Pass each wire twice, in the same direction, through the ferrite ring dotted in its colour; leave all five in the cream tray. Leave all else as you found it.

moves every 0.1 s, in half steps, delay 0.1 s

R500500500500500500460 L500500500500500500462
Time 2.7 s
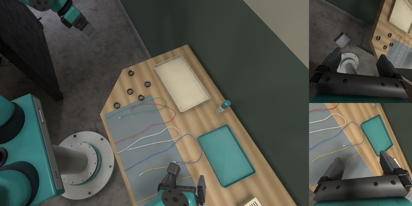C568 R522642249539576552589454499094 L432635390549587494551466421094

R494502506504508500460 L508504490482478500500
R486504514510522498460 L520508474456442502500
R482506518514530498500 L526510464440422504500
R480506518512534500500 L528510462432416506500
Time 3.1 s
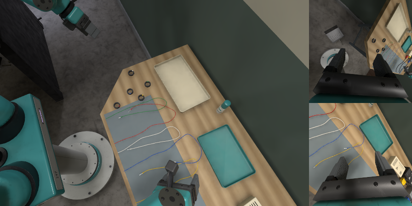C568 R520642251546573551588454487067 L435636386551586489570452448070

R482506516508534502500 L526510466438424506500
R482508514504532504500 L524508470444432508500
R482508512504530504500 L522506472448440508500
R482508516502528506500 L524508470444436510500
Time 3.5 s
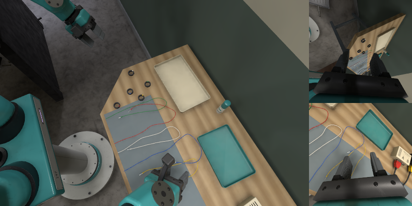C568 R516644255556571542582457463050 L440639379555581480584448518056

R478508518502526508500 L526508466436428512500
R476510518500528512500 L528510466430424514500
R476510518496530516500 L528510466428422516500
R476512518496530518500 L528510464426424518500
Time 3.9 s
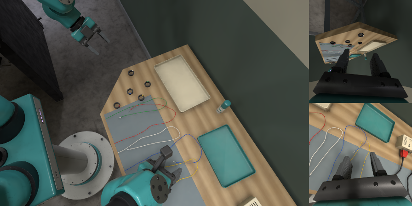C568 R511646258559575529575462446050 L446641371560576474559481578056

R474510516496528520500 L528508466426426518500
R474512516496528522500 L528508466426426520500
R476512516496526522500 L526510466426428520500
R476510516496524524500 L528510466422428522500
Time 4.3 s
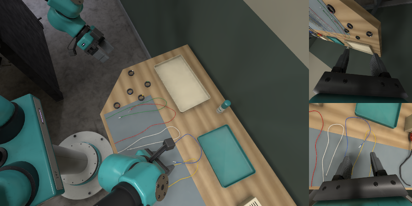C568 R506648262551585514566471431050 L452643363566569469504537593056

R476510516498524526500 L526510468422430522500
R474510516500522528500 L528510468422430524500
R474510516500520530500 L528510468422432524500
R476508514500520530500 L528510466422432524500
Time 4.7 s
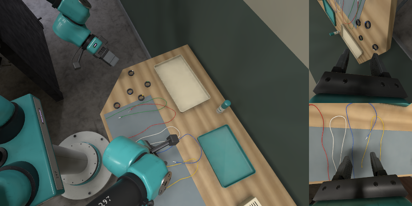C568 R500650265535594505558482420050 L458645356571563468453576545056

R476508516502518532500 L526512466420432526500
R476508516504516532500 L526510466420434526500
R478508516504516530500 L526510468420434526500
R486504510504510520500 L526510468420434526500
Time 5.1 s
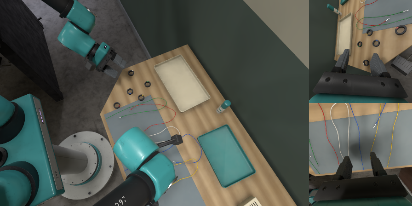C568 R495652269512599503549496413050 L464647348575559470434568467056

R496502502502504508500 L526512466422434526500
R500500500 L528512466422434526500
L526512468424436524500
R500500500 L516506480448458516500
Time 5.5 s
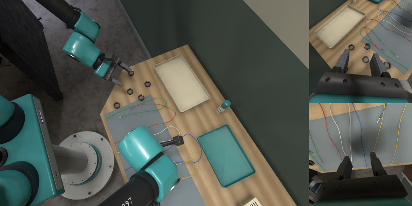C568 R493652270506600503546500411050 L470650341577558474458517411056

L506502492480484506500
hold
hold
R502526498500498502470 L502522496500500500485
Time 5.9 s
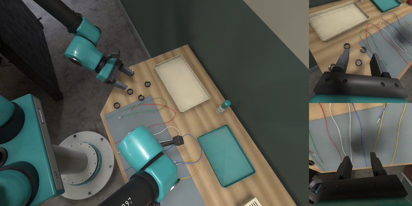C568 R493652270506600503546500411050 L472650339578558475470500405056

R504552496498496504500 L504544492
R504562494496494504500 L504552492
R504558494498494504500 L502548492
R504554496 L502546492
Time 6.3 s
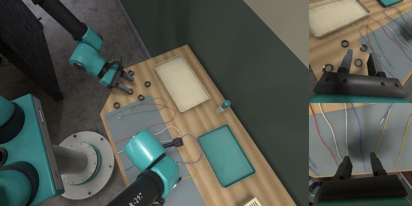C568 R494663269503600502549500413047 L473659337578558475470500405041

R502546498498498502500 L502542494
R502526498 L500534498
L500528498
L500514500
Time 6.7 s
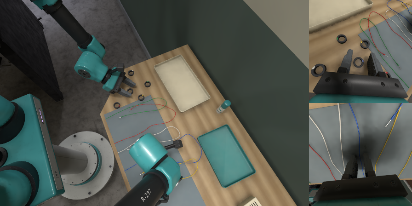C568 R495671268502600501550500413020 L473668336578558475470500405041

hold
hold
hold
hold
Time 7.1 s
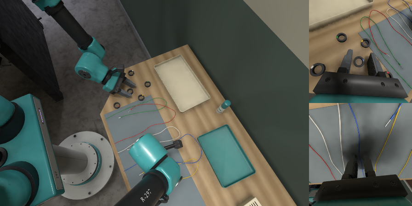C568 R495670268502600501550500413020 L473669336578558475470500405041

hold
R500502500
R500504500
R500506500
R500506500
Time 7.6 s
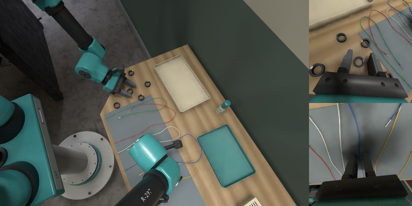C568 R495671268502600501550500413020 L473669336578558475470500405041

R500506500
R500506500
R500506500
R500506500
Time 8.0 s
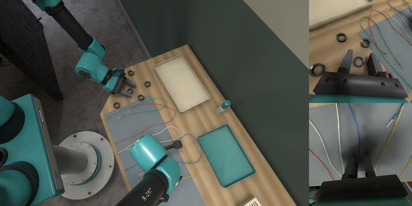C568 R495672268502600501550500413020 L473669336578558475470500405041

R500500500 L500500500
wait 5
R500502500500500500480 L500500500500500500460
R500504500
hold
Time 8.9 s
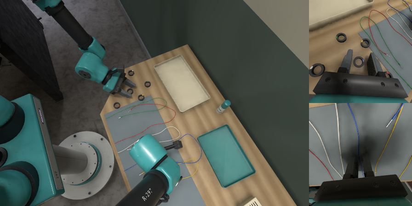C568 R495672268502600501550500413012 L473669336578558475470500405035

hold
hold
hold
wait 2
R504488506510504482500 L502474492496500500500
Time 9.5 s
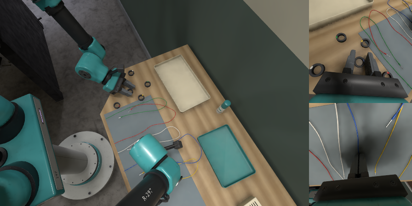C568 R495672268502600501550500413001 L473669336578558475470500405027

R510472508518510466500 L504450480490500498500
R514468504526514462500 L508454460480500498500
R514476506532514466500 L512468444472498498500
R510484506530510476500 L510482450474500500500
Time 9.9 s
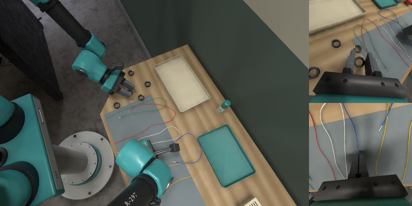C568 R497667269526596515543502410001 L474660330579554469470489405027

R506488506524506486500 L506490464480502500500
R506490504522502488500 L506492470484500500500
R506490504520502488500 L506494472484500500500
R508488506524504490500 L508492466482502500500
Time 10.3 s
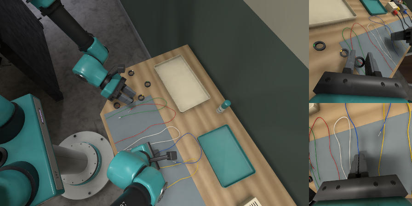C568 R499665271537587531541515410001 L475658322578549462470475408027

R510482508536504494500 L510488452474504502500
R514474508546504498500 L512484438466504504500
R516470512550500502500 L512484432464506504500
R518466514552496508500 L512484432464508506500
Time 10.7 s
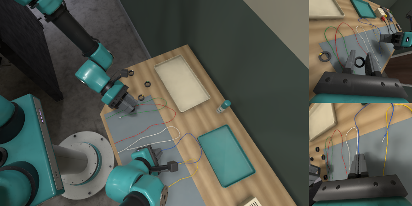C568 R501660273541574553539539416001 L478655310576541450469455416027

R522462512550490512500 L512484434466508508500
R522460514548482516500 L510486434466510510500
R522460514542476520500 L512484434466512510500
R520460512536472524500 L510484434468512512500
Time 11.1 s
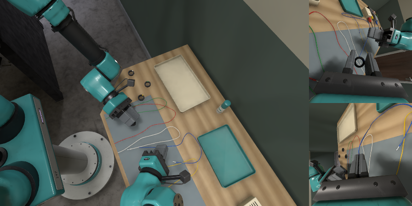C568 R506652276528552581540570441001 L480652295570530435467433433027

R518460512526466528500 L510484436470514514500
R516462510516462530500 L510484436470516516500
R514466508506460532500 L510486436472516516500
R516468506498460532500 L510484434474518518500
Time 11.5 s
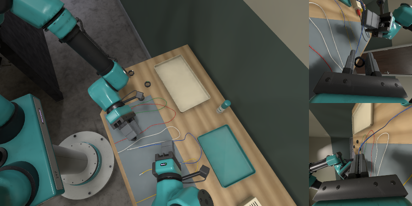C568 R509643278494540591535587464001 L482648281559521422470416454027

R512474504490466526500 L510486438474518520500
R510478502486472522500 L508486444478516518500
R506484502490480514500 L504492468488510510500
R504492502494488508500
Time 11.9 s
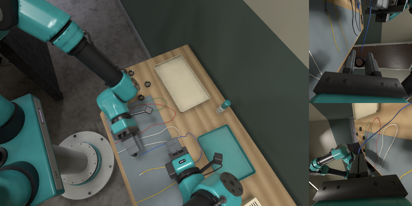C568 R512637278465543583527590465001 L484645268546514413477406473027

hold
hold
hold
R492504508500496502500
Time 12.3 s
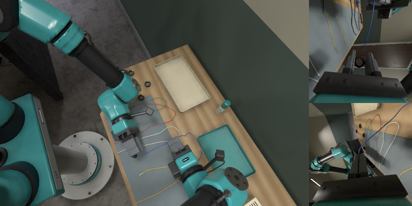C568 R512637278461544581526590464001 L484645268546514412478406473027

R482508516500494504500
R480512518498494504500
R480512516498494502500
R482510516498492502500
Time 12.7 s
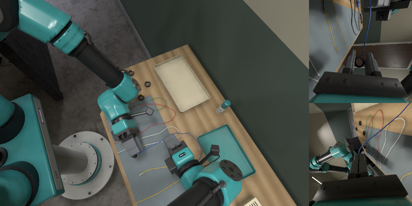C568 R509639281457543579525590464001 L484645268546514412478406473027

R486508512498494502500
R490506508
R494502506500498500500
R496500504
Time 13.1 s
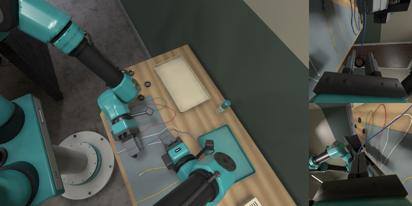C568 R506640284454544577525590465001 L484645268546514412478406473027

hold
hold
hold
R500498494
R496498490
